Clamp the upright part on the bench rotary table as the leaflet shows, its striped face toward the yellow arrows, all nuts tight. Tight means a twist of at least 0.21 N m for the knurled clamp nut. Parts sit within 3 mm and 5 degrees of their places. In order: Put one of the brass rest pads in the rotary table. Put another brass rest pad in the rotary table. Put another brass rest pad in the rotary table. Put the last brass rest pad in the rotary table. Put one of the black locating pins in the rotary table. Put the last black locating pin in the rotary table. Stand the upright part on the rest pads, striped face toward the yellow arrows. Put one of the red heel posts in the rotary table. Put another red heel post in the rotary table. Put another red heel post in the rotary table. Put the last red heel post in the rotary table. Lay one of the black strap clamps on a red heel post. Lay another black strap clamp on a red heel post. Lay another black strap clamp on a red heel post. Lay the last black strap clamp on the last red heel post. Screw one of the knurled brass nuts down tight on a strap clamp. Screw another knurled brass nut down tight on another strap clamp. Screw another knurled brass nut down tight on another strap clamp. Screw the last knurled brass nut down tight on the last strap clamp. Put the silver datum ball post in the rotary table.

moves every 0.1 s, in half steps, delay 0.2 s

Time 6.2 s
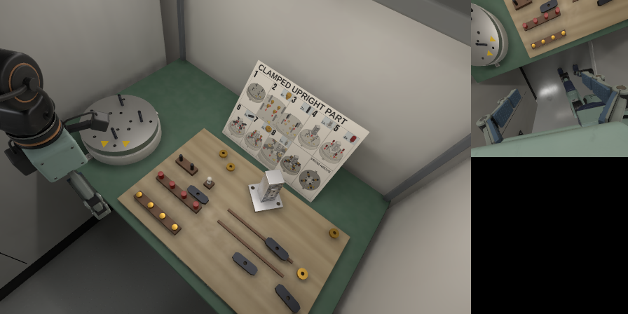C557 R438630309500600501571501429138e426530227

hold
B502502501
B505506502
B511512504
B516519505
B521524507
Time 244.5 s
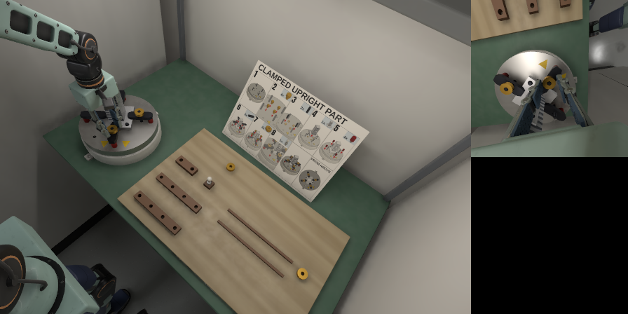C557 R422672382501600501454501411036e411545315

R500500500500396500500
R500500500500396500500
R500500500498396501500
R502500499498396501500
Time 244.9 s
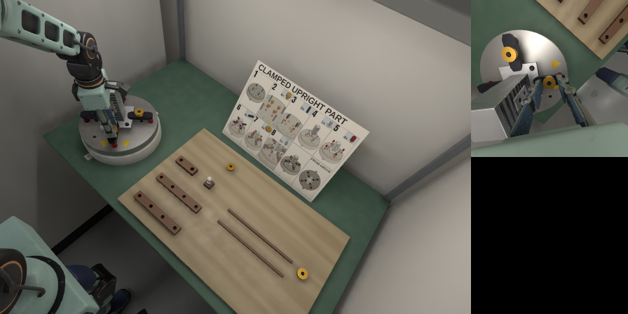C557 R422672382501600502531501405036e418545315

R502502499500396500500
R500500500500394500500
R500500500499396498500
R500500500500396500500
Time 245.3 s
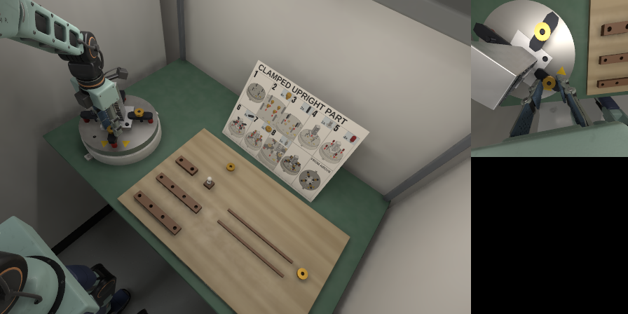C557 R422672382500600501590501457036e425545314

R500500500500396500500
R500500500500396500500
R500502500500394500500
R500500500500394500500
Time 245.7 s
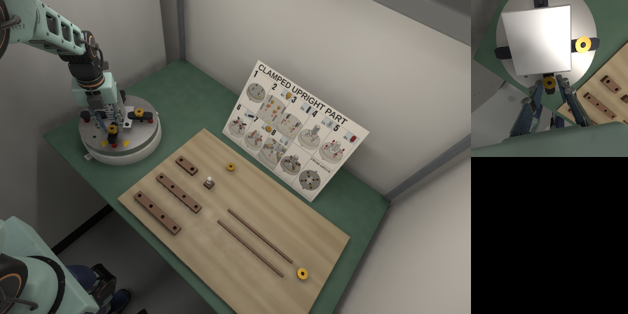C557 R422672382500600502594499535036e431546314

R500500500499396498500
R500500500499394498500
R500500500500396500500
R500500500500396500500e542516498
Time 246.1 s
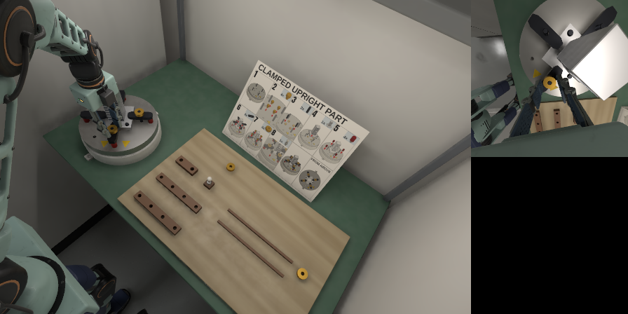C557 R422672382500600501540499592036e438548314

R500500500500394500500
R500500500500394500500
R500500500500394500500
R500502500499394498500
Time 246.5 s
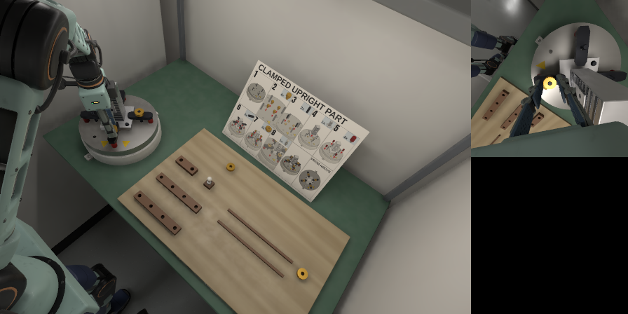C557 R422672382500600501461499592036e446551314

R501502502500396500500
R500500500498402501500
R500500500500440500500
R500500500500480500500
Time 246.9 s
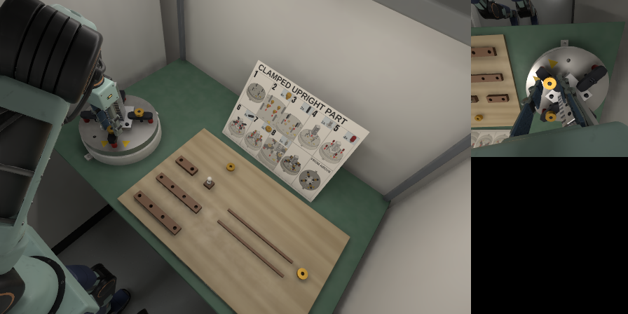C557 R422672382500600502407500536036e454555314

hold
hold
hold
hold
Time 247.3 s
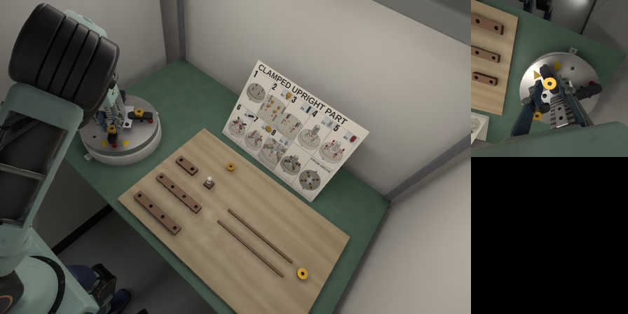C557 R422672382500600501400500509036e457557314

R500502500
hold
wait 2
R500500500500522500482
R500500500500548500500
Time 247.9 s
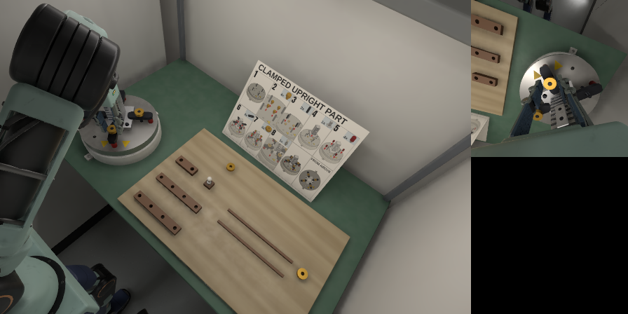C557 R422672382500600501400500510036e457557314

R498500501500574500500
R500500500500596500500
R500500500502604499500
R502500499502604499500
